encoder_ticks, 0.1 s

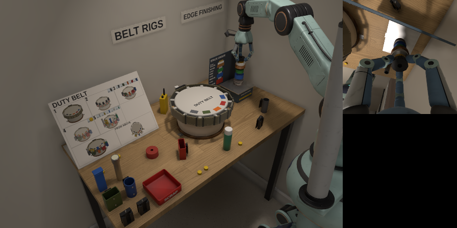R joints 22 49 48 3 77 75, 609 -242 235, 0 0 -100, -13 -99 0, 30, tips 0 -23 146, 20 12 146, -21 11 146. Torso joints 284. Camera -252 790 832, 67 -45 -59, -58 -81 -4
2295,2605,2590,2082,2920,2905,30,0,-23,146,20,12,146,-21,11,146,284

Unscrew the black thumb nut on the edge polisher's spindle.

2297,2599,2600,2085,2913,2602,16,0,2,133,-8,-7,127,9,-6,126,285
